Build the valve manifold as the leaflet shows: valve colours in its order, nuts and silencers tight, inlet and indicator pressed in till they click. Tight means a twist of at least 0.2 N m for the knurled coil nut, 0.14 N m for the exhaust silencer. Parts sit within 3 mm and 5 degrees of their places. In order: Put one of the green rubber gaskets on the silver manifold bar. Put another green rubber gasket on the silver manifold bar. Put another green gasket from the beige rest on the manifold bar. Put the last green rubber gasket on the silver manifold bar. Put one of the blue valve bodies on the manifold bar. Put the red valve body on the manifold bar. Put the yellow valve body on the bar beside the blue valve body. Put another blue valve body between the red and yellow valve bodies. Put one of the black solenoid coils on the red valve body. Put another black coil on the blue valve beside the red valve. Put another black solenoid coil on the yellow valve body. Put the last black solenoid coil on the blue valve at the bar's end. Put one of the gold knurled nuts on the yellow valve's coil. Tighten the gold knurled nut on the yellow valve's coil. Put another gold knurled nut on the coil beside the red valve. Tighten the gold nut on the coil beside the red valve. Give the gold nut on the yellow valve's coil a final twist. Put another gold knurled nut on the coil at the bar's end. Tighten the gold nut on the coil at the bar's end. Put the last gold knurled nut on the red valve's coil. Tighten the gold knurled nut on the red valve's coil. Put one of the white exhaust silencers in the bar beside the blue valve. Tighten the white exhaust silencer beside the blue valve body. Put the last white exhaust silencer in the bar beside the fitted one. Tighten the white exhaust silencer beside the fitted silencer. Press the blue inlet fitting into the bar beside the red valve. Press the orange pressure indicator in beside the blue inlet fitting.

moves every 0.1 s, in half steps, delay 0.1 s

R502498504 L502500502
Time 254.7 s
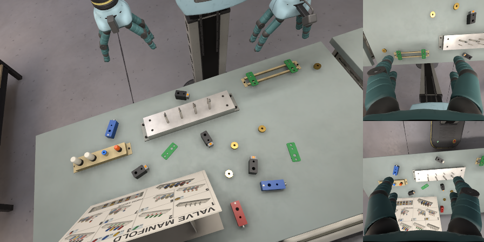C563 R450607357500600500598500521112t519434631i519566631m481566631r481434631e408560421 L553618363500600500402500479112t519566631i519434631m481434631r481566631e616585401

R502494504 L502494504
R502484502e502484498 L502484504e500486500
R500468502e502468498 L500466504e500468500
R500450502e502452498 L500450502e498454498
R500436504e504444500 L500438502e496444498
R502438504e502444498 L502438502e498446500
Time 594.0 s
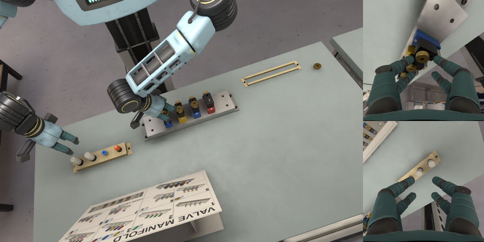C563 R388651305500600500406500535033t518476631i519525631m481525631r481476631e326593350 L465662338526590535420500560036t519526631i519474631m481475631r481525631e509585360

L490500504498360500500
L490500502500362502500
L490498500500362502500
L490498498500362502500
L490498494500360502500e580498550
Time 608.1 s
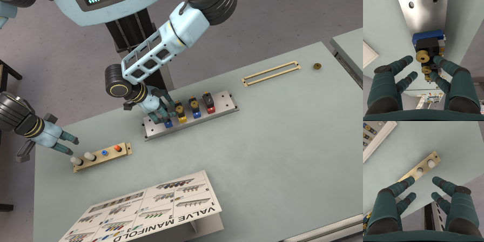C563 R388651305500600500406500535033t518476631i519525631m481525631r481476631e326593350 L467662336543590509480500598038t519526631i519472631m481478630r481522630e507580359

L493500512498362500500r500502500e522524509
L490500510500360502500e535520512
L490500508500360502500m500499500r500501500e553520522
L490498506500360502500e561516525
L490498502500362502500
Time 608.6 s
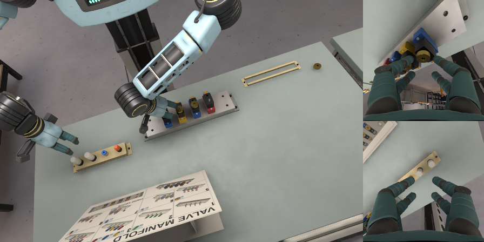C563 R388651305500600500406500535033t518476631i519525631m481525631r481476631e326593350 L464663339514590541405500533037t519526631i519473631m481474631r481526631e513585361

L488498501500362502500
L490498498500360502500
L490500496500360500500
L492500494500360502500
L494498490498360502500
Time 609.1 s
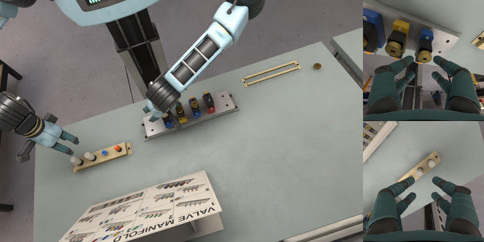C563 R388651305500600500406500535033t518476631i519525631m481525631r481476631e326593350 L461663338473590533424500436037t519526631i519473631m481474631r481526631e529587370

L498498490498360502500
L500498490498362502500
L502498492500362504500e531478529
L502498492500362504500
L504498492500360504500
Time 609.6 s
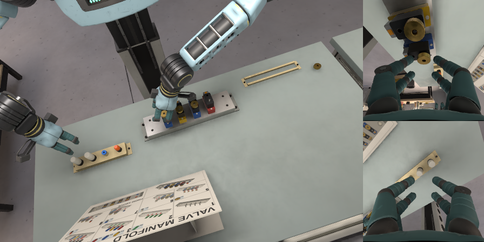C563 R388651305500600500406500535033t518476631i519525631m481525631r481476631e326593350 L460663335459591493516499401037t519527631i519473631m481474631r481526631e541584379

L506500492498360502500
L510500492498358502500e480558493
L512500493496366502500e465558482
L508498496496404502500
L504498498496448500500
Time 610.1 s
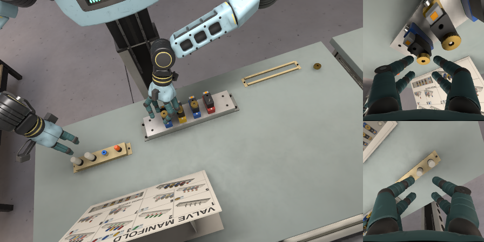C563 R388651305500600500406500535033t518476631i519525631m481525631r481476631e326593350 L462663332483590461592500461037t519527631i519473631m481474631r481526631e540591380

hold
hold
hold
L502500504502500500500t500494500i500506500m500506500r500494500
L502500504502502500500t500488500i500512500m500512500r500488500
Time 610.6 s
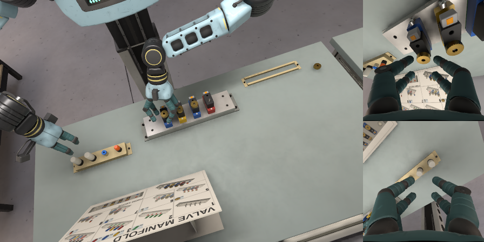C563 R388651305500600500406500535033t518476631i519525631m481525631r481476631e326593350 L463663331493590456599500483037t519527631i519473631m481474631r481526631e537594378

L500498504502512500500t500488500i500512500m500512500
L498498504500526500500t500498499i500502499m500502499r500498499
L496500504500554500500t500496498i500507497m500504498r500496498
L494500506500582500500t500493496i500512495m500509496r500491496e525460513
L492500508500610498500t500490496i500514495m500512495r500489496
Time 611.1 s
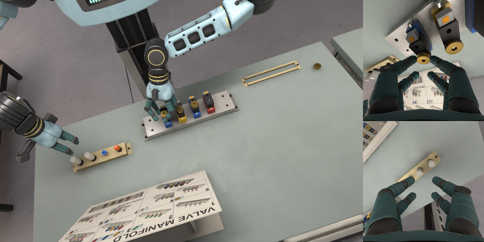C563 R388651305500600500406500535033t518476631i519525631m481525631r481476631e326593350 L462663332487590459595500470022t519519631i519481631m481484630r481516630e539593379

L493498512500626500500t500490496i500514495m500510496r500490496
L493498512500636500500t500490497m500505498r500495498
L495498514500638500500
L497498514500638500500
L499498516500640500500
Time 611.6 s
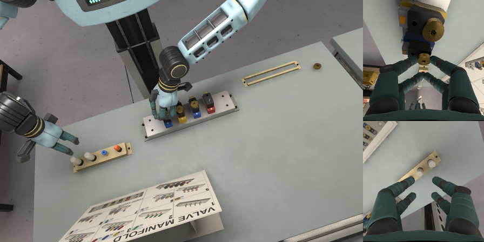C563 R388651305500600500406500535033t518476631i519525631m481525631r481476631e326593350 L460663334461591484536500407020t519518631i519482630m481493627r481507627e541583379

L501498518502642502500
L503498518502642502500
L507498518502642502500
L509498518500640502500
L511498516500640500500
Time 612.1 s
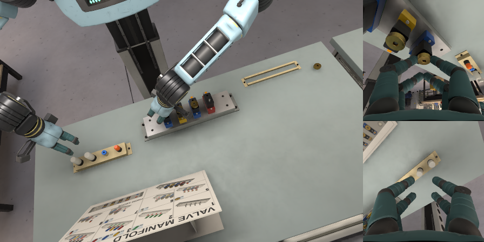C563 R388651305500600500406500535033t518476631i519525631m481525631r481476631e326593350 L461663337466590526439500421020t519519631i519483630m481493627r481507627e532586371

L513500513500640498500
L515500511500640498500e418488458
L514500507500640498500
L514498505500642498500
L514500501500642498500
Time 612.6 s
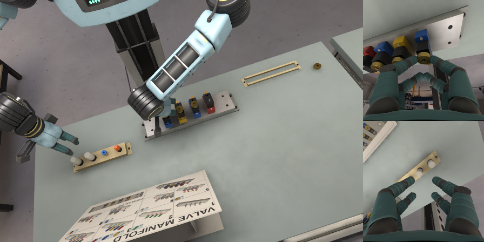C563 R388651305500600500406500535033t518476631i519525631m481525631r481476631e326593350 L464663339504590543401499512020t519518631i519482630m481493627r481507627e516585362

L514500499498642498500
L514500495498640498500
L512498493498642498500
L510500492500642498500
L506498490500642498500
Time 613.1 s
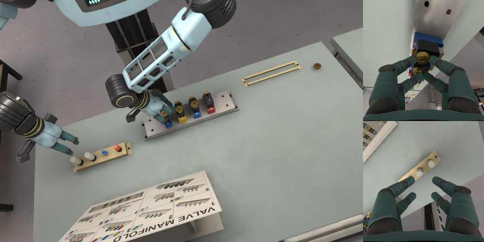C563 R387651305500600500406500535033t518476631i519525631m481525631r481476631e326594350 L467663337539590518459500591020t519517630i519481631m481493627r481507627e507581359

L502500490500640498500
L500500490498640500500
L496500492500634500500
L496498496500596500500
L498498500500552500500
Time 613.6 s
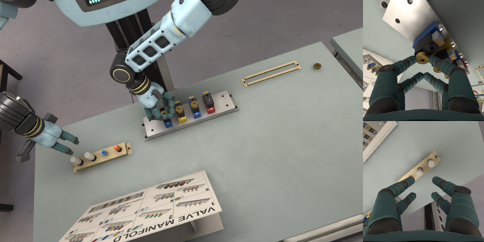C563 R388651305500600500406500535033t518476631i519525631m481525631r481476631e326594350 L467663333536590475556500583020t519516630i519480631m481493627r481507627e510572360

Li501516494
hold
hold
L502500504500498500500t500494498i501512496
L502498504498490500500t500498500i500504499m500501500r500499500
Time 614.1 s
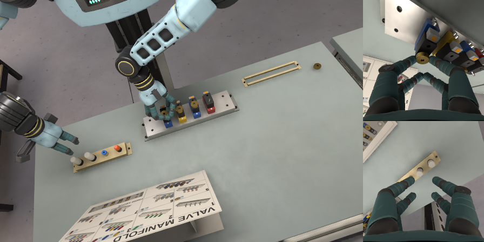C563 R388651305500600500406500535033t518476631i519525631m481525631r481476631e326594350 L466663332529590468573500568020t519516630i519480631m481493627r481507627e512570360

L504498506498452500500t500501500i500499500m500499500r500501500
L506496510500412500500t500503500i500497500m500497500r500503500
L507496514500380500500t500505500i500495500m500495500r500505500
L505498516500366500500t500509500i500493500m500487503r500513503
L501498516500362500500t500506500i500496500m500486503r500514503
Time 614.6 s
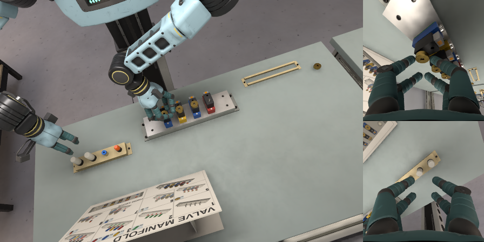C563 R388651305500600500406500535033t518476631i519525631m481525631r481476631e326594350 L467663334540590483540500592027t519520631i519477631m481491627r481510627e509574359

L501498516500360500500i500499500m500488503r500512503
L497498516500362500500i500501500m500492502
L497500516498362500500r500504501
L493500512498362500500e522522509
L492500510498360500500m500498500
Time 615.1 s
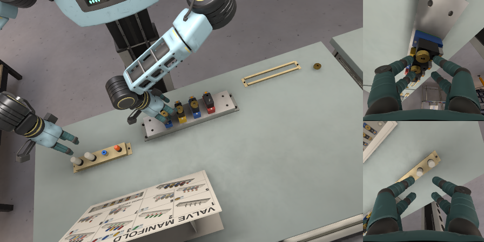C563 R388651305500600500406500535033t518476631i519525631m481525631r481476631e326594350 L466663338533590529434500575036t519526631i519473631m481475631r481524631e508582359

L490500508500360502500r500501500
L488500507500360502500
L490498502500362502500
L488498501500362500500
L490498498500362500500
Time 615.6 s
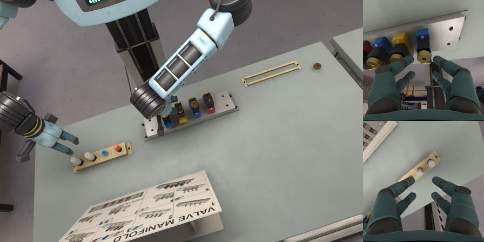C563 R388651305500600500406500535033t518476631i519525631m481525631r481476631e326593350 L463663339492590542402500482036t519526631i519474631m481474631r481526631e519586364

L490500494500360502500
L492500492498360502500e576490553
L494498492498360502500e568482551
L498498490498360502500e558472545
L500498490498360502500e546472538
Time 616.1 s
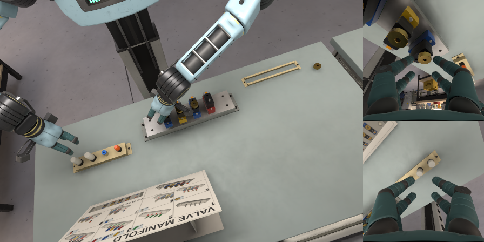C563 R388651305500600500406500535033t518476631i519525631m481525631r481476631e326593350 L460663337462591519456500410036t519526631i519474631m481474631r481526631e535585374

L502498490500360504500
L502496492500362504500
L504498494500362504500
L506502494498360502500
L510502494498358502500e480560493
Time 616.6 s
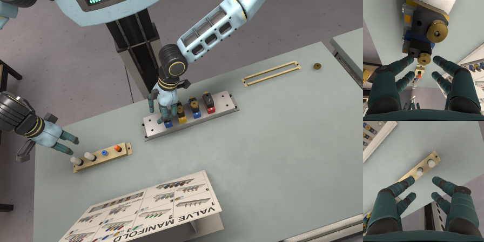C563 R388651305500600500406500535033t518476631i519525631m481525631r481476631e326594350 L461663333467591474562500421036t519526631i519474631m481474631r481526631e542582380

L512500493496366502500e467568487
L508498496496404500500e469554487
L504498498498448500500
hold
hold
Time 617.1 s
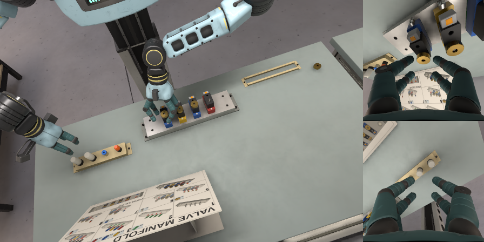C563 R388651305500600500406500535033t518476631i519525631m481525631r481476631e326593350 L462663331492590457598500483036t519526631i519474631m481474631r481526631e537594378

hold
L502498504t500495500i500506500m500505500r500495500
L500498504498504498500t500489500i500512500m500511500r500489500
L500498502498512498500t500489500i500512500m500511500r500489500
L498498502498526500500t500495500i500505500m500505500r500495500
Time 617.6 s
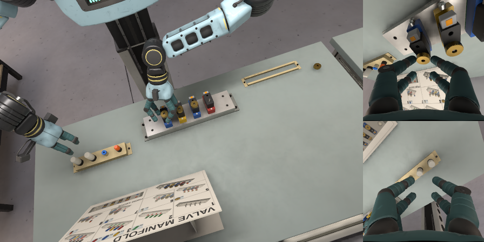C563 R388651305500600500406500535033t518476631i519525631m481525631r481476631e326593350 L463663332493590457598500482022t519519631i519480631m481480631r481519631e537594378

L496500504500554500500t500499499i500506498m500503499r500497499
L494500506500582500500t500495497i500512495m500507497r500494497e527462515
L492500508502610500500t500492496i500514493m500510495r500490495
L492498510502626500500i500513494m500508496r500492496
L495498512500636500500t500489497i500515495m500507498r500493498
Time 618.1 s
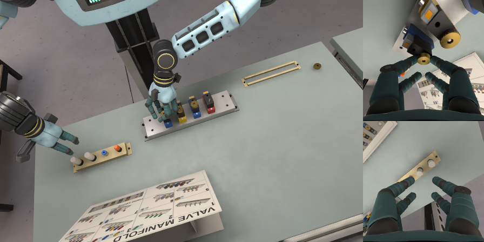C563 R388651305500600500406500535033t518476631i519525631m481525631r481476631e326593350 L461663333473590467577499436020t519519630i519483631m481490628r481509627e541589380

L495498514500638500500m500504499
L497498514500638500500
L499498516500640502500
L501498518502642502500
L503498518502642502500
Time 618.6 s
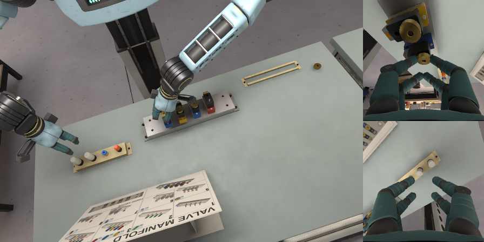C563 R388651305500600500406500535033t518476631i519525631m481525631r481476631e326593350 L460664336458591506486500401020t519519631i519483631m481493627r481506627e539583377

L505498518502642500500
L507498516500640500500
L511498516500640500500
L513500513500640500500e416494452
L512500509500640498500
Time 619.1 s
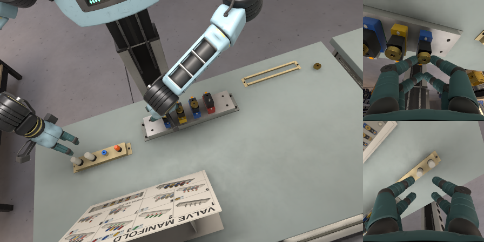C563 R388651305500600500406500535033t518476631i519525631m481525631r481476631e326593350 L462663338483590540408500461020t519519631i519483631m481493627r481506627e525587367

L514500507500642498500
L514500505500642498500
L514500501500642498500
L514500499498640498500
L512498495498640498500
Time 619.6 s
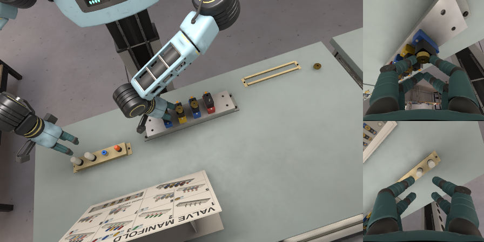C563 R388651305500600500406500535033t518476631i519525631m481525631r481476631e326593350 L465663338525590535420500559020t519517630i519481632m481493627r481506627e510584360

L510498494498642498500
L508500492500642498500
L506500490500642498500t499492497i501517493
L502500490500642498500
L500498490500642498500
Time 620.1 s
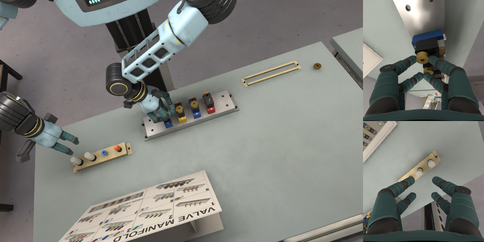C563 R388651305500600500406500535033t518476631i519525631m481525631r481476631e326594350 L467663335543590496510500600020t519516630i519480632m481493627r481506627e507578359

L496498492500634498500
L498498496500596500500
L498498500
hold
hold
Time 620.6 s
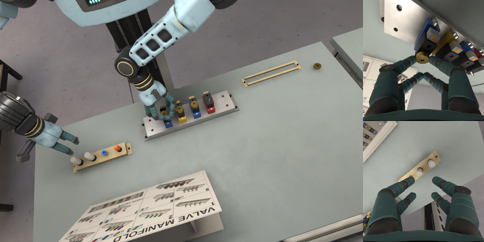C563 R388651305500600500406500535033t518476631i519525631m481525631r481476631e326594350 L466663332530590468573499568020t519516630i519480631m481493627r481506627e511570360

hold
Lt500495498i501514495m500502499r500498499
L502498504500490500500t500498500i500505499m500501500r500499500
L504498506500456500500t500501500i500499500m500499500r500501500
L506496510498416502500t500503500i500497500m500497500r500503500
L507496514498388502500t500505500i500495500m500495500r500505500
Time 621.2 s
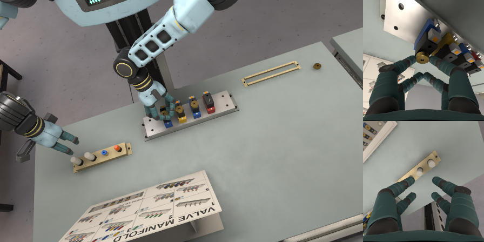C563 R388651305500600500406500535033t518476631i519525631m481525631r481476631e326594350 L466663333534590472564500577023t519518630i519478632m481492627r481507628e511571360

L505498514498376502500t500509500i500493499m500487502r500514502
L503500516500372500500t500506500i500496499m500486503r500515503
L501502516500370500500i500499500m500488503r500512503
L499502516500370500500i500501500r500507502
L497502514500376500500t500500501m500496501r500504501
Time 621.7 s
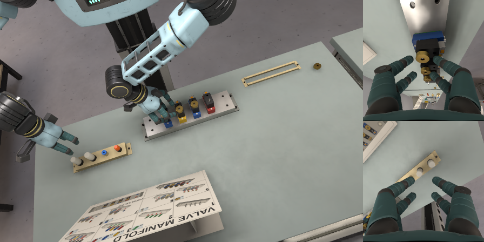C563 R388651305500600500406500535033t518476631i519525631m481525631r481476631e326594350 L467663336543590506486500599037t519526630i519473631m481479630r481521630e507579359

L498500510500414500500
L500500506500454500500r500502500
Le500496500
Lm500499500
hold
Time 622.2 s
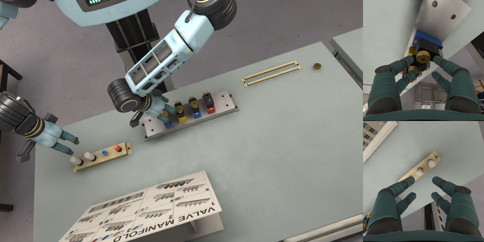C563 R388651305500600500406500535033t518476631i519525631m481525631r481476631e326594350 L466663338533590529434500575036t519526631i519474631m481475631r481526631e508583359

hold
L500500500
L498500498498502502500
L498498498
hold
hold
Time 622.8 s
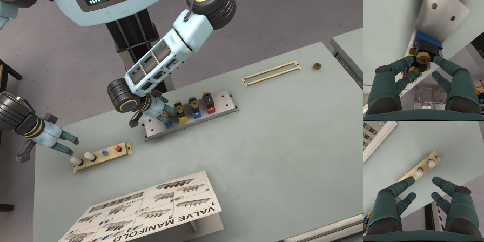C563 R388651305500600500406500535033t518476631i519525631m481525631r481476631e326594350 L466664337533590528434500575036t519526631i519474631m481474631r481526631e507583359

hold
L502500502t500493500i500506500m500505500r500494500
Lt500487500i500512500m500511500r500488500
Lt500488500i500512500m500511500r500488500
Lt500498499i500502500m500505500r500496500
Lt500490495i500515494m500511495r500489495
